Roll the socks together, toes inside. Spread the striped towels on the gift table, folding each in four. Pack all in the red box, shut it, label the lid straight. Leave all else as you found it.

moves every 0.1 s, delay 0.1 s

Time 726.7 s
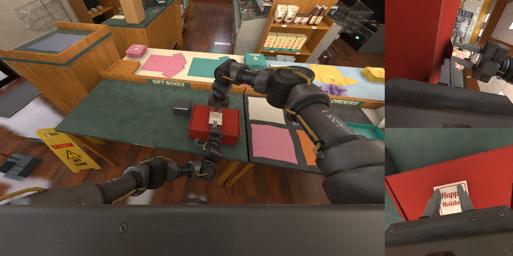C555 R536649382503598517598500482035e570562326 L532649361518514597502401514000e460627283 E500554

R500507500
R500506501
R500505501
R500504500
hold
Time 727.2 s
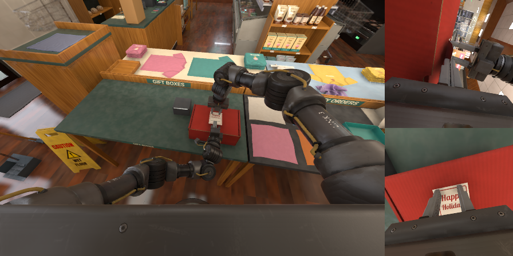C555 R536652382503598517598500482035e569564326 L532649361518514597502401514000e460627283 E500554

hold
hold
L500500500500500500514
hold
hold
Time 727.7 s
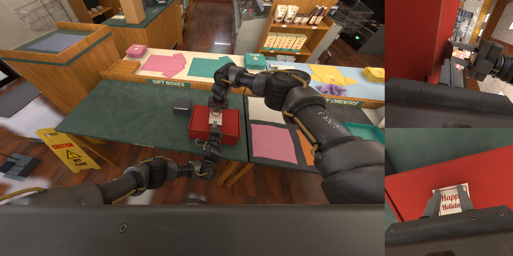C555 R536653382503598517598500482035e570565326 L532649361518514597502401514007e460627283 E500554

hold
hold
hold
hold
hold
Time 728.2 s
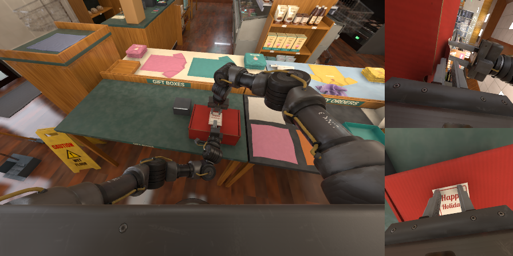C555 R536653382503598517598500482035e570565326 L532649361518514597502401514014e460627283 E500554

hold
hold
L499500497
L499499493
L498499490
L498498488
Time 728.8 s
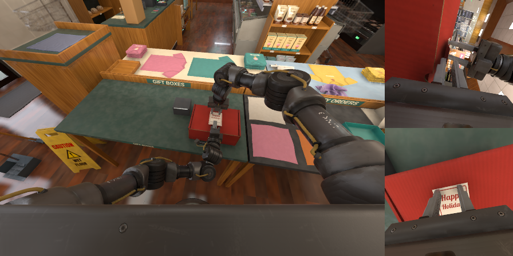C555 R536653382503598517598500482035e570565326 L532649360518514597502401514014e460628282 E500554

L497498488
L497497488499500500500
L496497488e495506492
L496496489499500500500e495507490
L496495491499500500500e496507491
